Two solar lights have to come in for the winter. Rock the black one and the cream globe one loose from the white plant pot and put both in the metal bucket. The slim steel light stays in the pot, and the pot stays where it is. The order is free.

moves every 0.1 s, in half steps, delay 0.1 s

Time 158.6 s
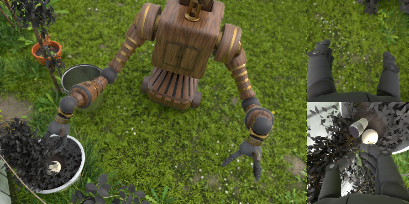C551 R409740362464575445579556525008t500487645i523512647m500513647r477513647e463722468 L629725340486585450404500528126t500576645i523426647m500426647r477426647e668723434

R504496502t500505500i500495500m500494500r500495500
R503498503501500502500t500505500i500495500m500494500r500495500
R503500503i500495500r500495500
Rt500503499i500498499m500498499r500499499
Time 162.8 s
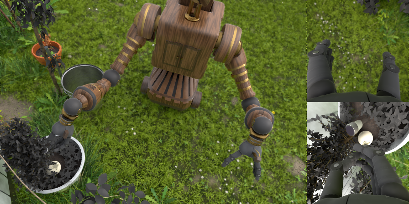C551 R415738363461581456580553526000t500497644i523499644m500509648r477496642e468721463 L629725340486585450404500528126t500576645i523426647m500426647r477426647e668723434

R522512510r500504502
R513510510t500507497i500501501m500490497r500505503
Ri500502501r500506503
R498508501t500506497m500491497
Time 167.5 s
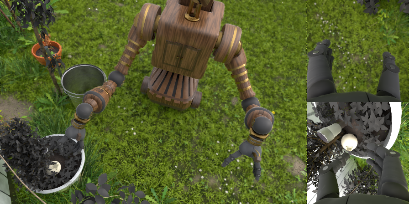C551 R424755366465579450581553526048t500467645i523532647m500533646r477532647e473732473 L629725340486585450404500528126t500576645i523426647m500426647r477426647e668723434

R488520495495498504500r500502500
R486518493495498504500t500494500i500505500m500507501r500505500
R485516492495496504500t500494500i500505500m500507501r500505500
R484516490496496501500m500507500
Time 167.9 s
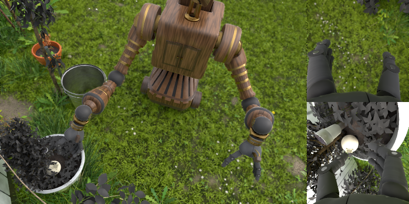C551 R421759364464576446578556527059t500462645i523537647m500539647r477537647e473732474 L629725340486585450404500528126t500576645i523426647m500426647r477426647e668723434

R483516489496498501500r500504500
R484514487497498503500t500494500i500505500m500508500r500507500
R485514489t500494500i500506500m500509500r500508500
R485514489500500503500r500505500
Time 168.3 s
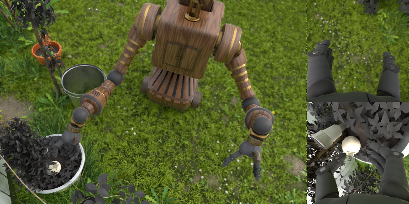C551 R418762362464575444578557527067t500458645i523540647m500542647r477542647e471731472 L629725340486585450404500528126t500576645i523426647m500426647r477426647e668723434

R484512487r500501500
R485510489498500501500r500499500
hold
R499504498498500501500m500502500r500499500
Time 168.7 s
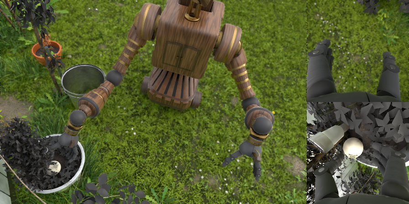C551 R414764360464575444577558527075t500455645i523544647m500548647r477545647e470729470 L629725340486585450404500528126t500576645i523426647m500426647r477426647e668723434

Rm500501500
Rm500500499
R499504498t500499500i500501500r500501500
R495506494
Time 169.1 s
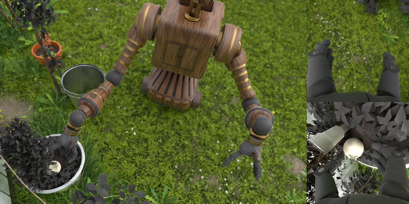C551 R414765360464574444577558527074t500455645i523544647m500546646r477545647e470729470 L629725340486585450404500528126t500576645i523426647m500426647r477426647e668723434

R491508489i500502500m500501501
R490508488t500499500
R488508489
R487508488i500502499m500499500
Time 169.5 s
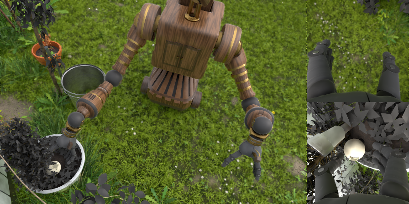C551 R412766357463574444577558527075t500454645i523544647m500547647r477545647e470726467 L629725340486585450404500528126t500576645i523426647m500426647r477426647e668723434

R488508486
R490510488
R491510489499500498500i500503500m500499500
R492512488497500497500t500499500m500499500
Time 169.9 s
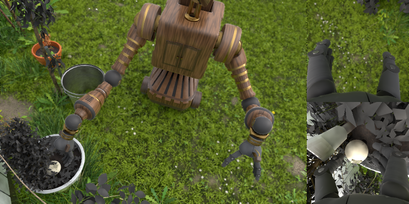C551 R409768355464575444577558527075t500454645i523544646m500546647r477546647e469723464 L629725340486585450404500528126t500576645i523426647m500426647r477426647e668723434

R492512488r500499500
R492514488499500498500m500499500
R492518488i500504500m500499500
R492520488r500497500
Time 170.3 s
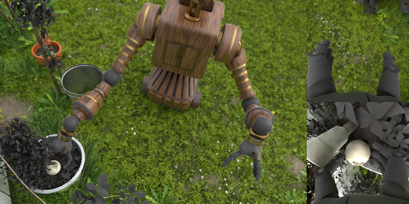C551 R408769353466575443578556528074t500454645i523544646m500545647r477548646e467719462 L629725340485585450404500528126t500576645i523426647m500426647r477426647e668723434

R494524487t500498500
Rr500494502
Rr500493503
Ri500504501r500492503
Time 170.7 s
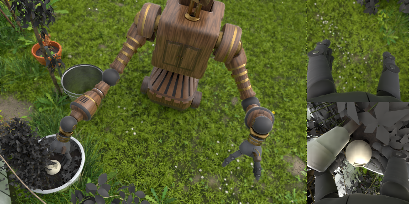C551 R407769353468575443579555528074t500454645i523544646m500545647r477550645e467718461 L629725340485585450404500528126t500576645i523426647m500426647r477426647e668723434

R498522491r500491503
R498518494i500505501r500490503
R498506501r500489503
R500498506i500505500m500501500r500488503
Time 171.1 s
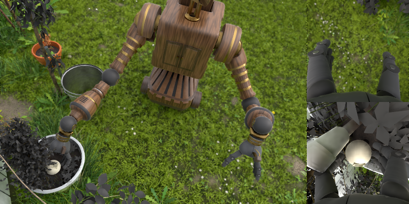C551 R407769353469575442579555529074t500453645i523544648m500544647r477549646e467719462 L629725340485585450404500528126t500576645i523426647m500426647r477426647e668723434

R498498504i500505499r500492502
R498498501t500502500i500501499m500499500r500496500
R498500501t500506500i500498499m500497500
Rt500509500i500497499m500496500r500494499
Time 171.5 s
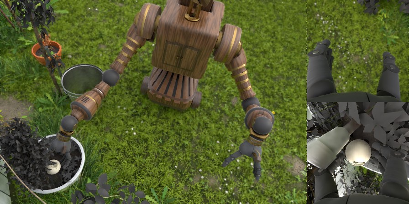C551 R407768354467575443578556528073t500454645i523542647m500544647r477549648e467720463 L629725340486585450404500528126t500576645i523426647m500426647r477426647e668723434

Ri500499500
R499502498498500501500t500504500m500499500
R497504497499498496500t500499500i500503500m500501500r500495500
R496504495499496490500t500495500i500505500m500503500r500496500
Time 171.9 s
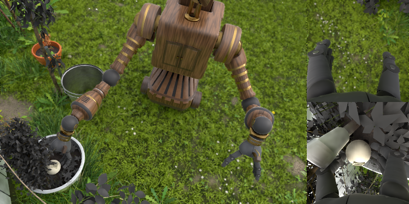C551 R407769354467575443578556528063t500460645i523540647m500541647r477548647e467720462 L629725340486585450404500528126t500576645i523426647m500426647r477426647e668723434

R497504497498496486500t500493500i500506500m500504500r500497500
R497504497498496486500t500493500i500507500m500504500
R498504494t500493500i500508500
R501504492502502496500t500494500i500509500r500497500
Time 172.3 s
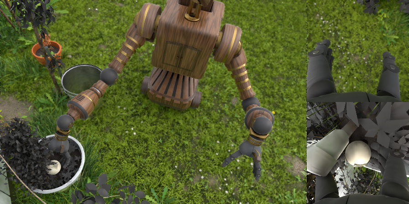C551 R407769353476578441582548530072t500455645i523541647m500545647r477548647e464716461 L629725340486585450404500528126t500576645i523426647m500426647r477426647e668722434

R501506492502502496500i500509499r500496500
R502506490500502497500t500496499r500495500
R502508490500504497500i500509499
R502508490500504497500r500494500
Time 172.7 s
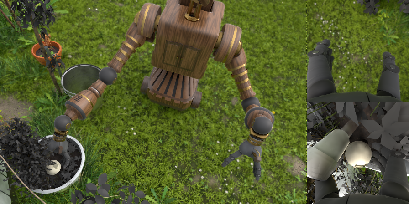C551 R406770353478579443584545531075t500452645i523543647m500545647r477548646e464712458 L629725340486585450404500528126t500576645i523426647m500426647r477426647e668722434

R502508490t500497500i500509499
Ri500509499r500493500
R502508490i500509499r500492500 L500500500
R503508492r500490500 L504500502
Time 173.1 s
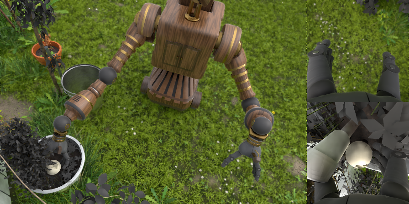C551 R406770352478580444584545530074t500454644i523545647m500545647r477549646e463712457 L629725340486585450404500528126t500576645i523426647m500426647r477426647e668722434

Ri500509499r500490501 L505500503
R508506485t500496500r500490501 L497502500
R507504486 L492500496
R504504489i500511499r500490501 L492500496
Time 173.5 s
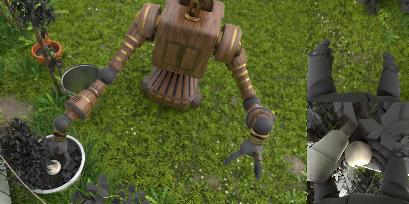C551 R406770352478580444584544530075t500453645i523543646m500545647r477548646e463712458 L630725340486585450404500528126t500576645i523426647m500426647r477426647e668723435

Rt500496501
Ri500512500r500489501 L499500498
R502506490t500500501i500503500r500495501
R502506493t500505500i500498500m500498500r500496501
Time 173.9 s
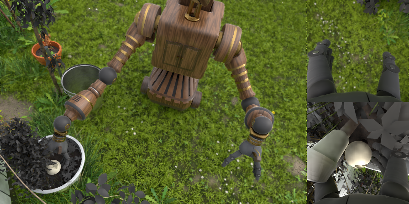C551 R406770352478580443584544530075t500453645i523544647m500545647r477548646e463712458 L629725340485585450404500528126t500576645i523426647m500426647r477426647e667723434

R500504497i500497500
R500504500499500498500
R497506503r500496500
R497508500
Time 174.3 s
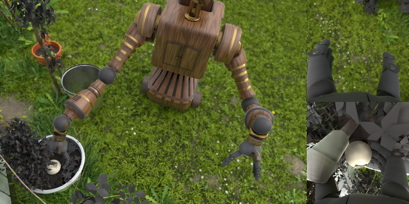C551 R406770353480579443585543530070t500457645i523540647m500544647r477549647e463712458 L629725340485585450404500528126t500576645i523426647m500426647r477426647e668723434

R497512500500502503500 L500500500
R499512498t500499500m500501500r500497500
R499510498t500498500i500503500 L499500498
Rt500497500i500504500m500502500r500498501
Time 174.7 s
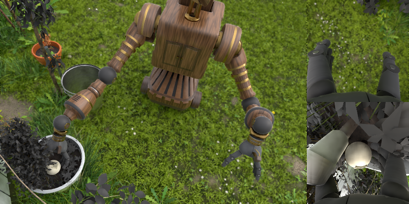C551 R406770353479579442585544530069t500457645i523539647m500544647r477549646e463712458 L629725340486585450404500528126t500576645i523426647m500426647r477426647e668723434

R498510501
L498500501
hold
R500508500t500501500i500502500m500499500r500496501 L500500500
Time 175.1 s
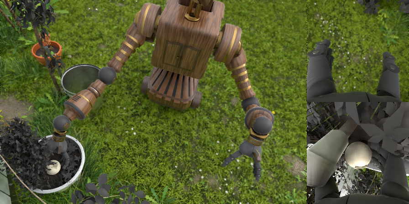C551 R406771353479579442585544530072t500456645i523539647m500545647r477550646e463712458 L629725340486585450404500528126t500576645i523426647m500426647r477426647e668723434

R500504500500500500500t500502500m500498500r500495501
R500500500
hold
R499500498t500501500r500496500
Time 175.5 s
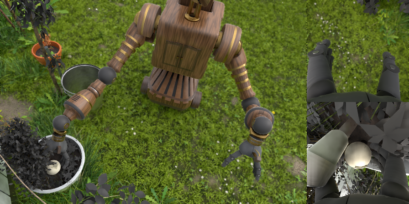C551 R406770353480579443585543530070t500456645i523539647m500544647r477549647e463712458 L629725340486585450404500528126t500576645i523426647m500426647r477426647e668723434

Rt500499500i500503500m500501500 L500500500
hold
Rt500501500m500500499
Rt500503500i500501500m500499500r500494500
